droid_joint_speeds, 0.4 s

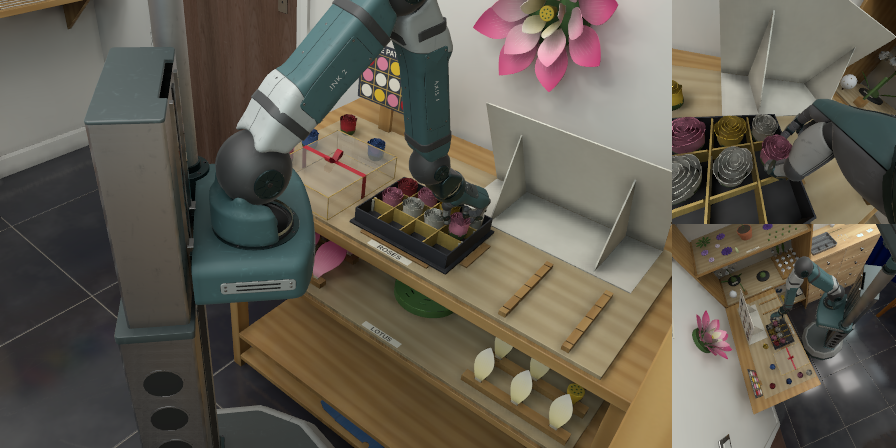R joints -22 36 131 -29 30, 500 209 83, 2 33 -94, 100 -3 1, 25, tips 15 19 124, 15 74 125, 6 44 68. Torso joints 636. Base. Camera 38 -822 859, 15 79 -59, 99 -15 5

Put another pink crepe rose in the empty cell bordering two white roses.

[0.00, 0.11, -0.03, -0.08, 0.00, 0.90, -0.002, 0.004, 0.001, 0.001, -0.005, 0.002, 0.000, 0.000, 0.000, 0.000, 0.000, 0.000, 0.000]
